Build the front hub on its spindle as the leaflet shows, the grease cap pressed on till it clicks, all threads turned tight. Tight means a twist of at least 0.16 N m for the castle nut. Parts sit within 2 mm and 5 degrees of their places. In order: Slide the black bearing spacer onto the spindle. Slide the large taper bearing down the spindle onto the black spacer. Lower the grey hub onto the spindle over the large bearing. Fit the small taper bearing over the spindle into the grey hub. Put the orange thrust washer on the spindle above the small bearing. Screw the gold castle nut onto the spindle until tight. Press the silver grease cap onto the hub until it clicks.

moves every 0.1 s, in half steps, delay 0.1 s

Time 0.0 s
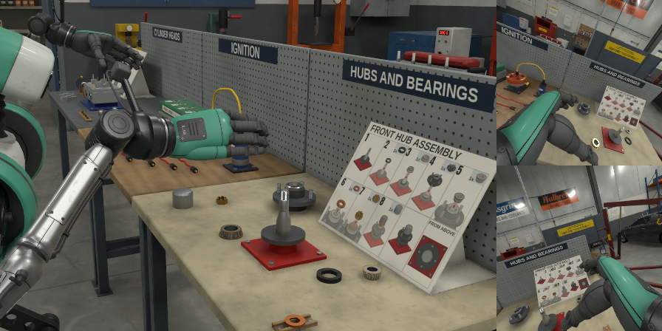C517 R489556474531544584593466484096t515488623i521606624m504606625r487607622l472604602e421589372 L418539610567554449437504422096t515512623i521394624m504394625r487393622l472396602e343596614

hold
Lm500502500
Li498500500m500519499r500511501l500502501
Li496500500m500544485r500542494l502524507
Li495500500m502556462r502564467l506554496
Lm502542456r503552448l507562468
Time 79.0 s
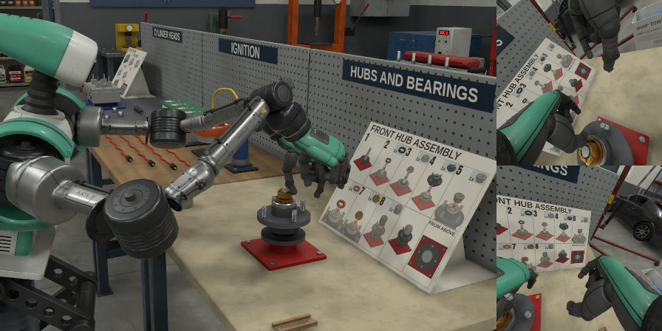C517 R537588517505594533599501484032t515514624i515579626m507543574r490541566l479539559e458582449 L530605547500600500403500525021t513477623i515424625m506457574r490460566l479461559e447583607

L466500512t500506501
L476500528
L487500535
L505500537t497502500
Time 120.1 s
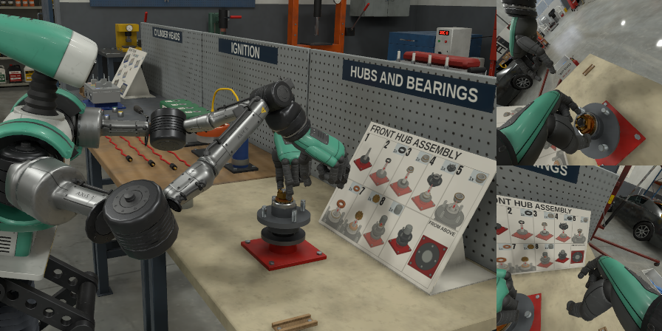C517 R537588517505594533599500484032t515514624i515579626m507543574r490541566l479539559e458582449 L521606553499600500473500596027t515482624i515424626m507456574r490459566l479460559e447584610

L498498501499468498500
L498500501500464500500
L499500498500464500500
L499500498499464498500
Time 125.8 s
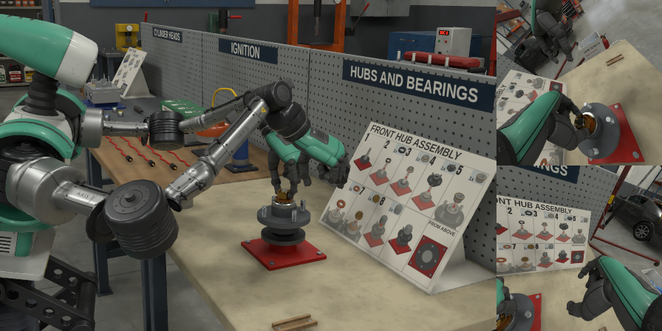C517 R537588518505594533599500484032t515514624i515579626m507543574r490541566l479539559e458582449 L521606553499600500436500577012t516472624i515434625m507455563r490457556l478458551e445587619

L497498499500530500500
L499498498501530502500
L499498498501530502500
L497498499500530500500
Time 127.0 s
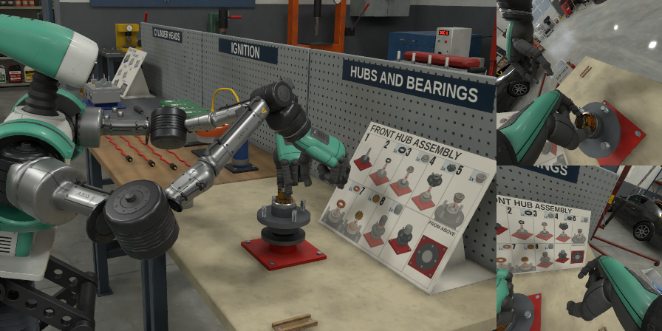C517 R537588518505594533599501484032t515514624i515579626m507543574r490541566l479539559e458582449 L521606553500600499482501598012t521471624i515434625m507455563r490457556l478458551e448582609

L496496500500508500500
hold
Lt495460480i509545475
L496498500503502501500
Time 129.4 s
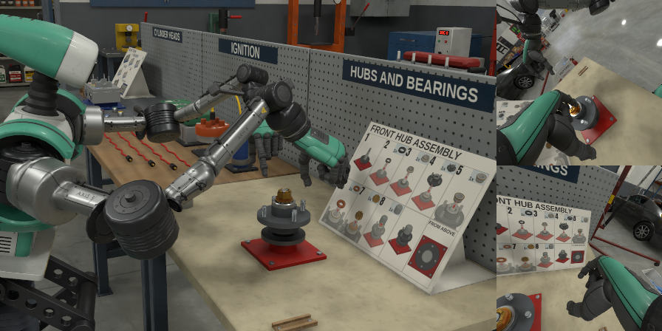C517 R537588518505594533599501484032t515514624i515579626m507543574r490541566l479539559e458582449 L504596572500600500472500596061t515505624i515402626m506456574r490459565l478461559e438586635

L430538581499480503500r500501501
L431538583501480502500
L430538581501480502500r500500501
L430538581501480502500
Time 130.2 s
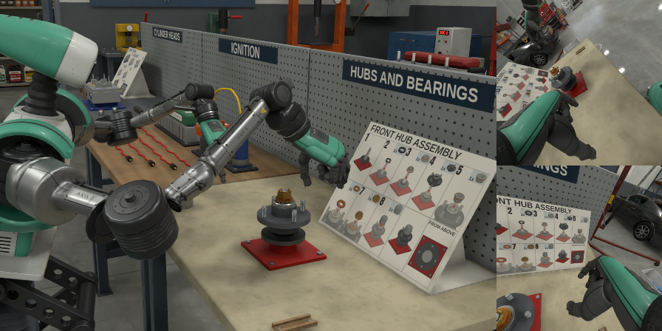C517 R537588518505594534599501484032t515514624i515579626m507543574r490541566l479539559e458582449 L476611605500600500446500584060t515505624i515402626m506456574r490460566l479461559e400595666

L431536579501480502500
L431536579501480502500
L434536576499482503500
L446534562499484503500
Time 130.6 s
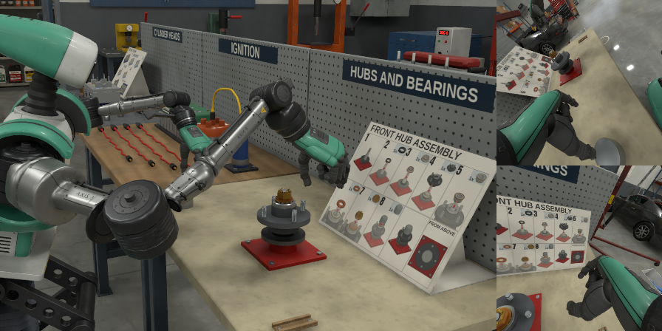C517 R537588518505594534599501484032t515514624i515579626m507543574r490541566l479539559e458582449 L462618621500600500435500576060t515505624i515402626m506456574r490460566l479461559e372583672

L466536540
L484530521500496500500
L494518507500498500500
hold
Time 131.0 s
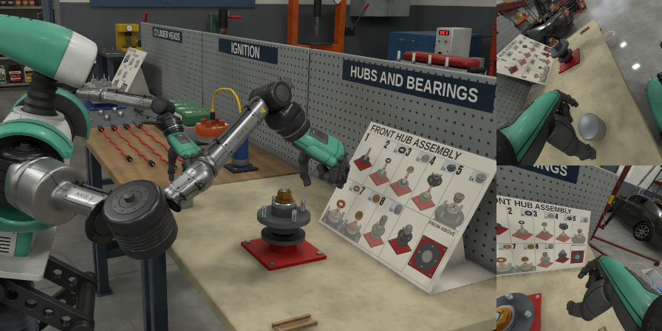C517 R537588517505594534599500484032t515514624i515579626m507543574r490541566l479539559e458582449 L454625629500600500430500571060t515505624i515402626m506456574r490460566l479461559e359569670

hold
L500498500
L501506497t500495500i500504500
L504522494t500490500i500509500
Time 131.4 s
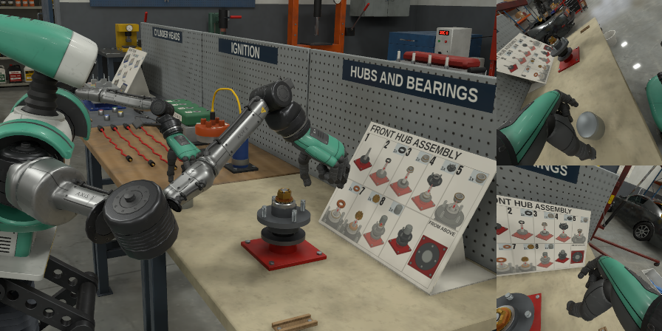C517 R537588517505594533599500484032t515514624i515579626m507543574r490541566l479539559e458582449 L454626630500600500429500570060t515505624i515402626m506456574r490460566l479461559e359568670

L504536492t500489500i500510500
L503540497t500489500i500509500
L500536500501500497500t500489500i500510500
L498532501t500489500i500509500
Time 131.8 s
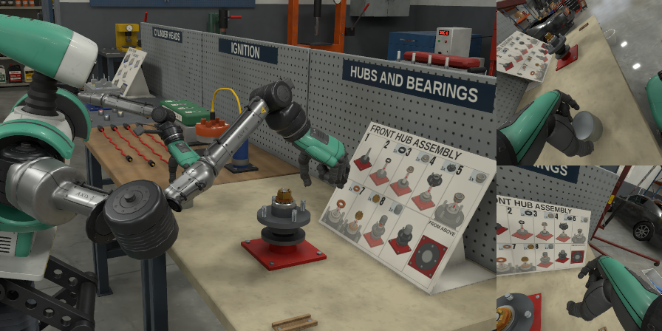C517 R537588518505594533599500484032t515514624i515579626m507543574r490541566l479539559e458582449 L455632629499600500429500570044t515493625i515413626m506456574r490460566l479461559e360570671

L497524499t500503500i500509500
Lt500498500i500502500
Lt501487498i502513498m500500498r500500497l500500498
Lt502473496i503522496m500500497l501500497
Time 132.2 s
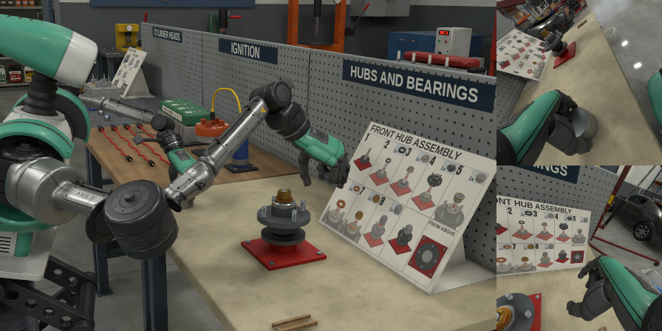C517 R537588517505594533599500484032t515514624i515579626m507543574r490541566l479539559e458582449 L455637629501600500429500570038t515490625i514419626m506456574r490460566l479461559e361571671

Lt502470494i503525494r500500497
Lt502468493i503529493m500500497r500500497l501499497
Lm500500497r500500497
L502490499m500500497r500500497l500500498
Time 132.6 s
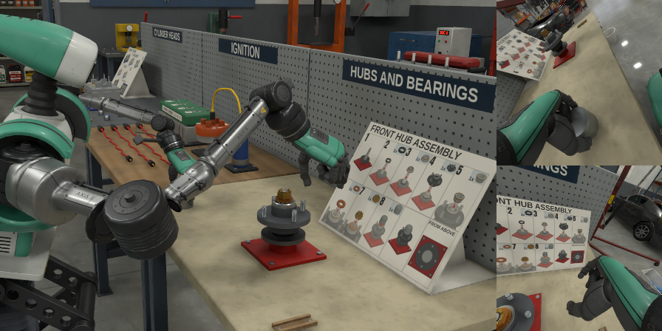C517 R537588518505594533599500484032t515514624i515579626m507543574r490541566l479539559e458582449 L455637629500600500429500570034t515487624i515420625m506456570r490460563l479461556e361571671

L505468496m500500497r500500497l500500498
L514444486500498500500
L528430466500496500500m500500497r500499497l500499498
L545424447500494500500
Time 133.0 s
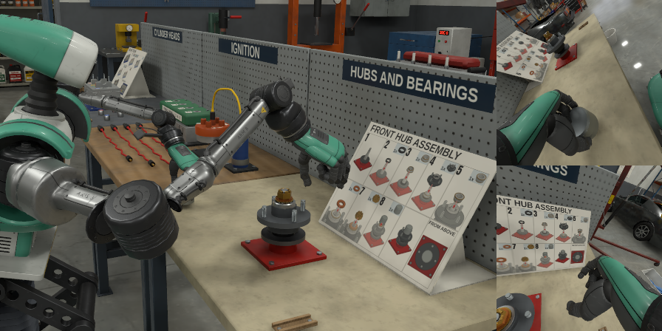C517 R537588518505594533599500484032t515514624i515579626m507543574r490541566l479539559e458582449 L456631628500600500429500570034t515487624i516420625m506456567r490460559l479460553e361571671

L556426437502492499500m500500497l500499498e592592507
L562428430502490499500t503469493m500499498r499499499e616592496
L564430425502490499500
L565434423500490500500
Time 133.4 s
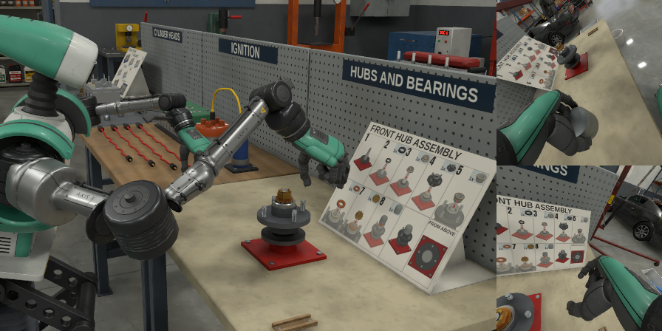C517 R537588518505594533599500484032t515514624i515579626m507543574r490541566l479539559e458582449 L466617616500600500425500566034t515487624i516420625m506456564r490459557l478459551e378587672

L565442421500490500500r500499499l500499500
L566448418501490497500
L569454417501490497500
L571462414501490497500
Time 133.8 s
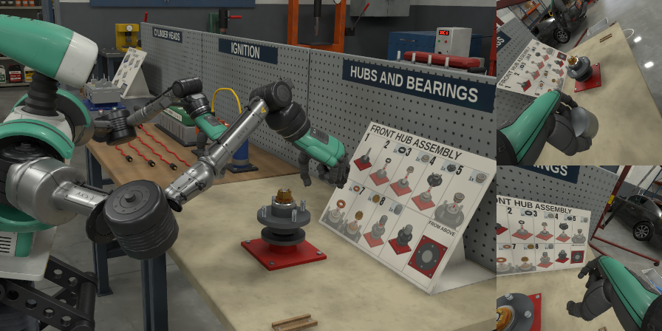C517 R537588518505594533599500484032t515514624i515579626m507543574r490541566l479539559e458582449 L479605600499600500421499561034t515487624i516420625m506455563r490458556l478458551e405595664

L573470414499490498500
L572476412499488498500e585476430
L572478412499488498500
L573478414501488497500
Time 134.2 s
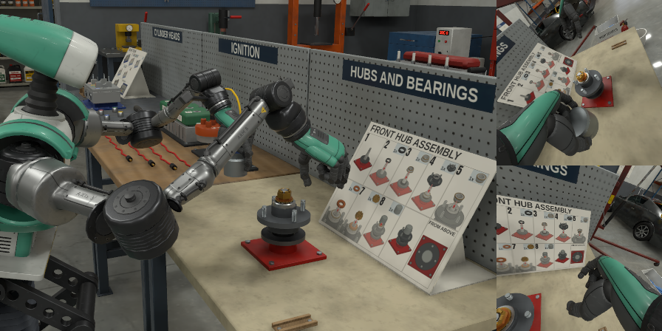C517 R537588517505594533599500484032t515514624i515579626m507543574r490541566l479539559e458582449 L494599583499600500416499555034t515487624i516420625m506455563r490458556l478458551e426593650

L574480413499490498500
L574480413499490496500
L574482413499488496500
L567492422499488498500
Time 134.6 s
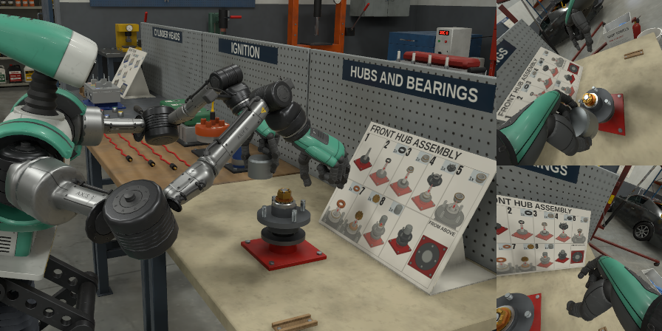C517 R537588517505594533599500484032t515514624i515579626m507543574r490541566l479539559e458582449 L509594565499600500412499548034t515487624i516420625m506455563r490458556l478458551e440586632

L553514440499492498500t504469493r500499500
L533536462
L516544486499498496500
L506536498
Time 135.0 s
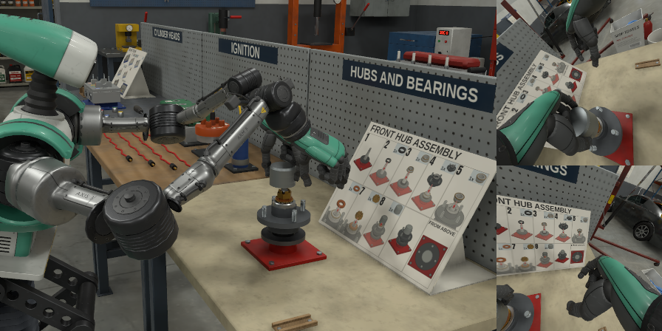C517 R537588517505594533599500484032t515514624i515579626m507543574r490541566l479539559e458582449 L520596552499600501410499543034t516487624i516420625m506455563r490457556l478458551e446583618

hold
hold
hold
L498500501
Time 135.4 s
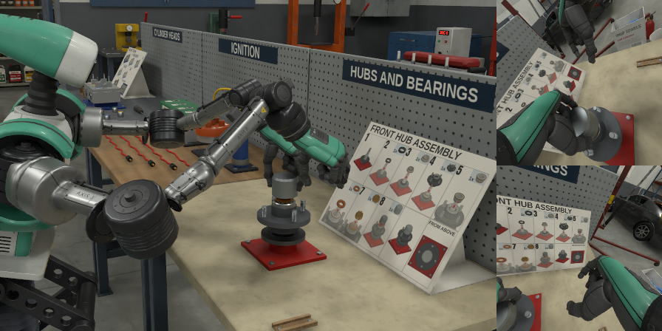C517 R537588517505594533599500484032t515514624i515579626m507543574r490541566l479539559e458582449 L521601552500600500409500542034t516487624i516420625m506455563r490457556l478458551e445585618

hold
hold
hold
L498500501
L499504503
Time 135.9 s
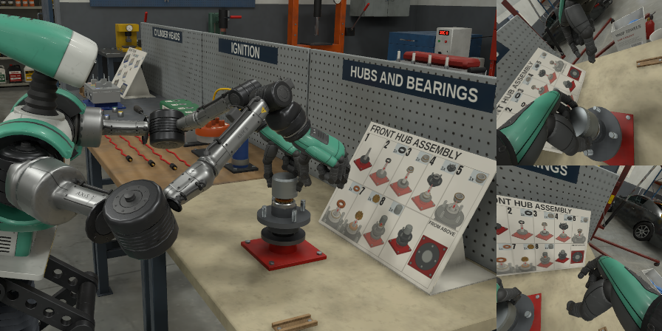C517 R537588517505594533599500484032t515514624i515579626m507543574r490541566l479539559e458582449 L521601552500600500409500542034t516487624i516420625m506455563r490457556l478458551e445585619

L500508504e499498509
L498508505
L498508505
L499508503
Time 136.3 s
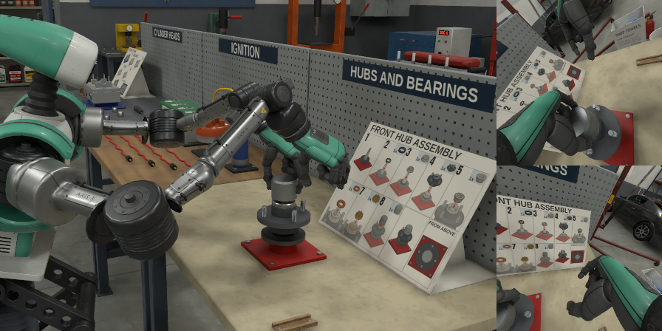C517 R537588517505594533599501484032t515514624i515579626m507543574r490541566l479539559e458582449 L521603553500600500409500542034t516487624i516420625m506455563r490457556l478458551e445586620

L500510500
L500510500
L498510501
L498510501
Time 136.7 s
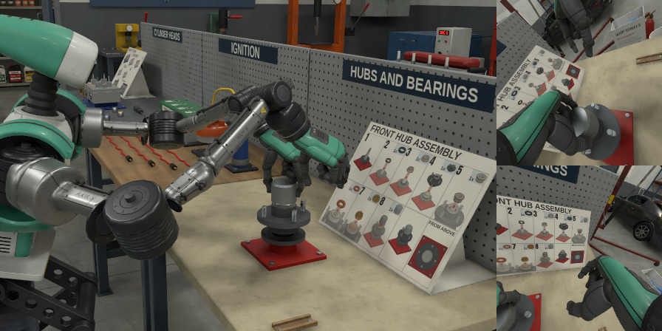C517 R537588517505594533599500484032t515514624i515579626m507543574r490541566l479539559e458582449 L521605553500600500409500542034t516487624i516420625m506455563r490457556l478458551e445587621

L498510501
L500510500
L500510500
L499510498
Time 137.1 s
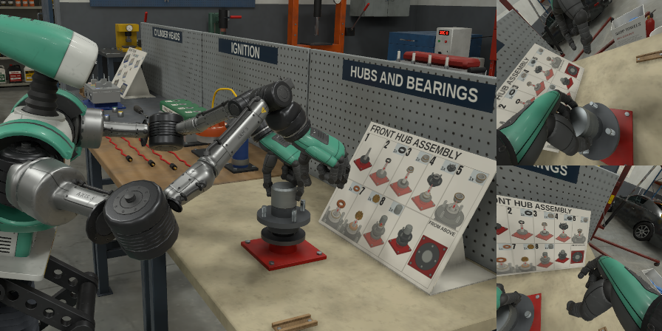C517 R537588517505594533599500484032t515514624i515579626m507543574r490541566l479539559e458582449 L521607553500600500409500542034t516487624i516420625m506455563r490457556l478458551e444588621

L497514499
L497518499
L500522500
L500526500
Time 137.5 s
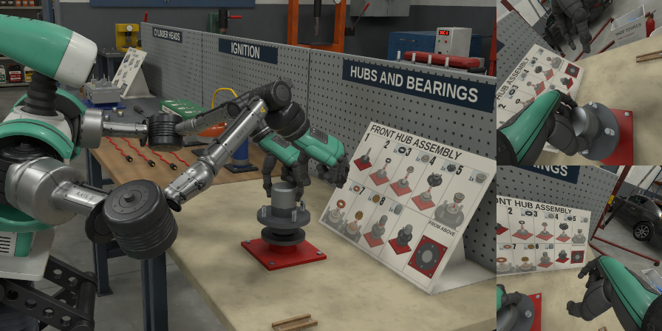C517 R537588518505594533599500484032t515514624i515579626m507543574r490541566l479539559e458582449 L521608553501600500409501542034t515486624i515420625m506455563r490457556l478458551e444589621

L500530500
L500532500t502470493
L500536500
L500542500
L500546500
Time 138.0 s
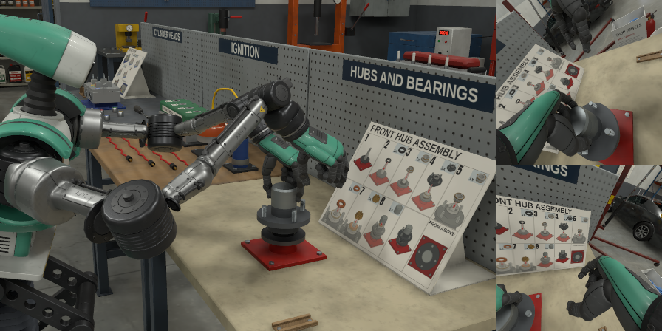C517 R536588518505594533599500484032t515514624i515579626m507543574r490541566l479539559e458582449 L521608553502600500409502542034t515486624i515420625m506455563r490457556l478458551e444589621

L500550500
R506504500 L506502500501500502500
hold
hold
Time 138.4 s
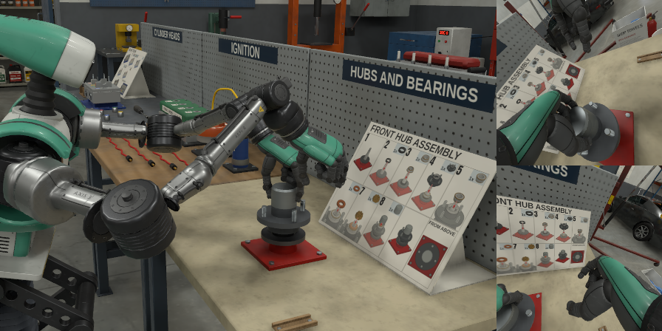C517 R536588518505594533599500484032t515514624i515579626m507543574r490541566l479539559e458582449 L521608553502600500409502542034t515486624i515420625m506455563r490457556l478458551e444589621

L500504500
hold
hold
L500506500t501479497i501518497
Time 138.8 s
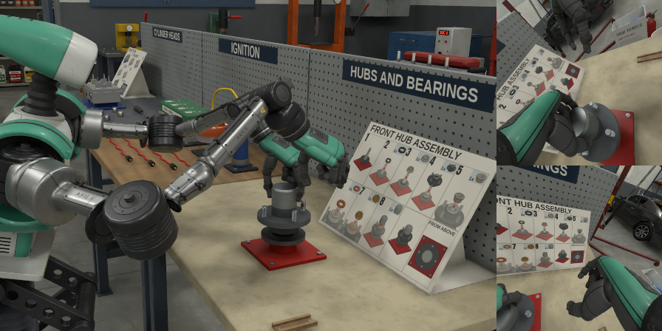C517 R537588517505594533599500484032t515514624i515579626m507543574r490541566l479539559e458582449 L521608553502600500409502542035t515488624i516421625m506455563r490457556l478458551e444589621

Lt500495500i500504500
Lt500501500i500499500
Lt500501500i500499500
L501504502t500502500i500498500
L501498502t500502500i500498500
L501478502t500506500i500493500m500500502r500501502l500501501
L498452505498498501500t500510500i500489500m500499505r500500504l501502505
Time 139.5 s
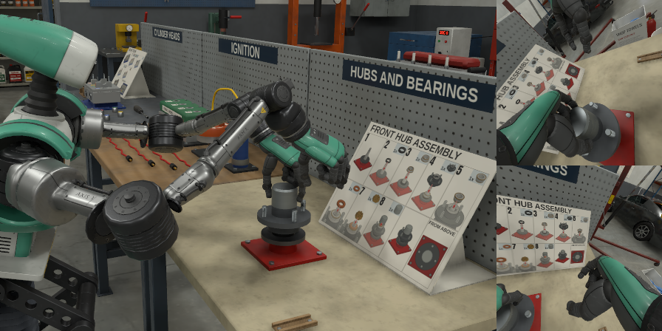C517 R537588517505594533599500484032t515514624i515579626m507543574r490541566l479539559e458582449 L521608553502600500409502542040t515492624i515418625m506455563r490457556l478458551e444589621

L484430521492496503500i500490500m500502508r500501504l500501503
L468426542487492505500t500505500m500502508l501502505
L454434566479488508500m500501506r500503504l500501504
L443450583474486512500m500500503r500502504e464508577
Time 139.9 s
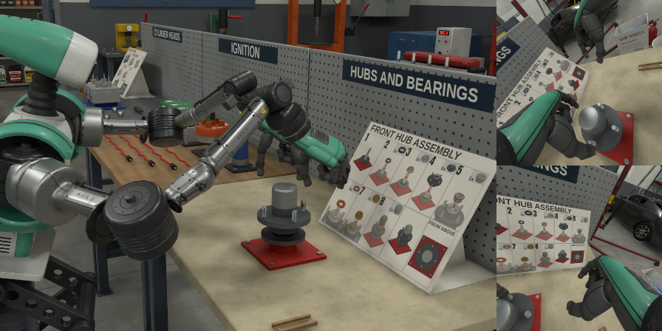C517 R537588517505594534599500484032t515514624i515579626m507543574r490541566l479539559e458582449 L517594558500600494408503538054t515501624i515407625m506457572r490458561l478460556e444586624

L438468591473486514500r500501504e453520586
L438480587473486514500m500500501r500500502l501500501
L451490569479488512500r500500502l501500501
L467492549484492508500
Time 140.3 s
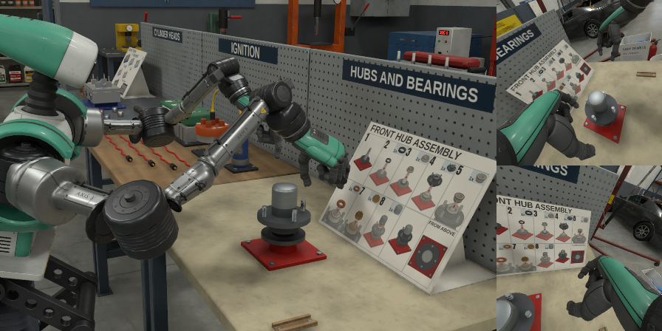C517 R537588518505594533599500484032t515514624i515579626m507543574r490541566l479539559e458582449 L505588575494597475404502528054t515501624i515407625m506457574r490460565l479461559e435589640

L481498524491496505500
hold
hold
hold
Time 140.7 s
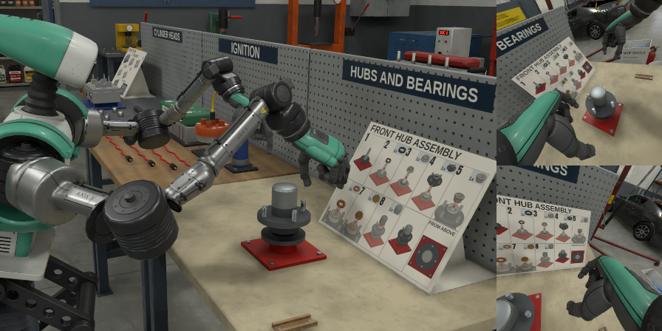C517 R537588517505594533599500484032t515514624i515579626m507543574r490541566l479539559e458582449 L501587579493595470403501525054t515501624i515407625m506456574r490460566l479461559e430592645

hold
hold
L500498500
hold
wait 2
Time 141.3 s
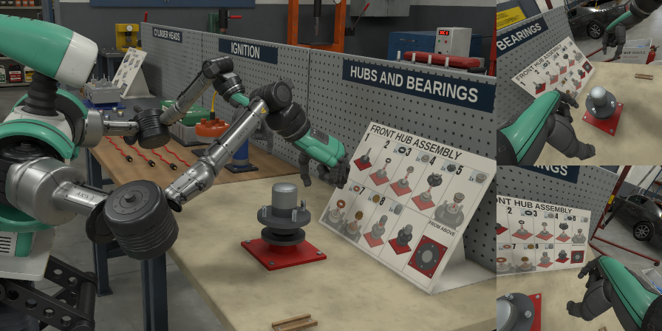C517 R537588518505594533599500484032t515514624i515579626m507543574r490541566l479539559e458582449 L502587579492595470403500525054t515501624i515407625m506456574r490460566l479461559e431591645

hold
hold
hold
hold
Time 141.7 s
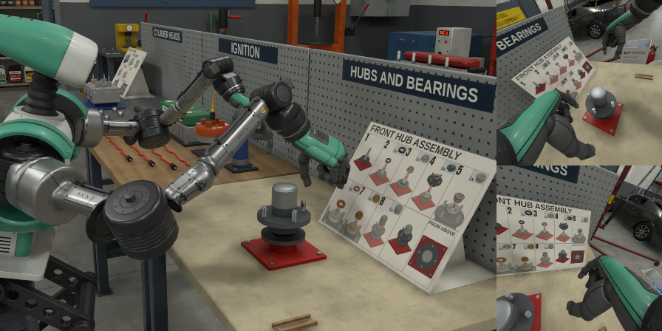C517 R537588518505594533599500484032t515514624i515579626m507543574r490541566l479539559e458582449 L502587579492595470403500525054t515501624i515407625m506456574r490460566l479461559e431591645

hold
hold
hold
hold
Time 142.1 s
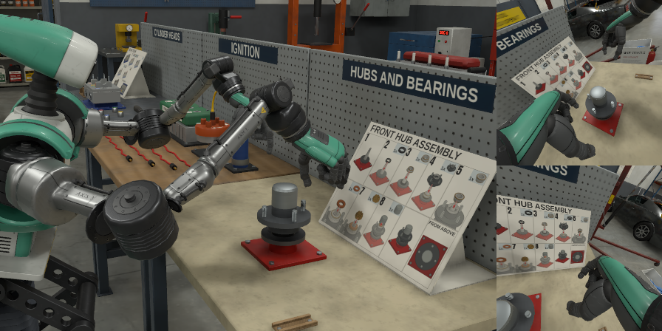C517 R537588518505594533599500484032t515514624i515579626m507543574r490541566l479539559e458582449 L502587579492595470403500525054t515501624i515407625m506456574r490460566l479461559e431591645

done
